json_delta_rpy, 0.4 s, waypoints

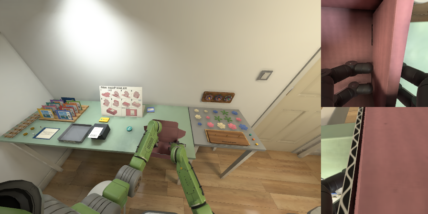R 548 -90 26, 66 -6 -75, 9 100 0, 8, tips 19 -14 127, 18 10 124, -18 9 127, -18 -13 127. L 560 117 0, 7 18 -98, 9 98 19, 6, tips 18 13 127, 18 -10 124, -18 -9 126, -18 12 129. Base. Camera 111 6 789, 76 5 -65, 6 -100 0

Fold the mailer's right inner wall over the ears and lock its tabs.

{"right": {"position": {"x": 1.2, "y": -0.2, "z": -0.5}, "rotation": {"roll": -0.1, "pitch": 0.1, "yaw": 0.0}, "grip": 0.00, "thumb": {"thumb_x": -0.1, "thumb_y": 7.6, "thumb_z": -4.9}, "index": {"index_x": 0.0, "index_y": -6.0, "index_z": -1.7}, "middle": {"middle_x": 0.0, "middle_y": -17.8, "middle_z": -11.7}, "ring": {"ring_x": 0.0, "ring_y": 15.7, "ring_z": -10.3}}, "left": {"position": {"x": -3.8, "y": 1.9, "z": -15.0}, "rotation": {"roll": 1.3, "pitch": 0.8, "yaw": 0.1}, "grip": 0.00, "thumb": {"thumb_x": 0.0, "thumb_y": -3.1, "thumb_z": -0.8}, "index": {"index_x": 0.0, "index_y": 1.3, "index_z": 0.1}, "middle": {"middle_x": 0.0, "middle_y": 10.8, "middle_z": -3.5}, "ring": {"ring_x": 0.0, "ring_y": -13.0, "ring_z": -5.5}}, "base": {"forward": -0.6, "left": 0.3, "turn_left": 0.0}}
